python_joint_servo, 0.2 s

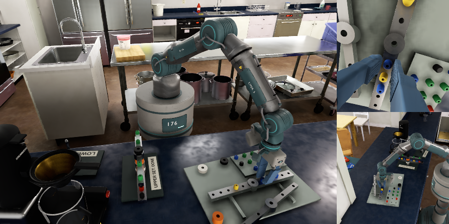R joints -14 53 80 0 46 -73, 662 162 58, 0 0 -100, -100 4 0, 22. Torso joints 316. Base. Camera 1120 -377 720, -81 29 -52, 34 94 -1
arm.servo_j([-0.251, 0.931, 1.399, -0.001, 0.810, -1.276])
arm.gripper.move(0.022)
torso.move(0.316)
base.move(0.000, 0.000, 0.000)

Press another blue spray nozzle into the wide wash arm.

arm.servo_j([-0.269, 0.873, 1.468, -0.001, 0.799, -1.259])
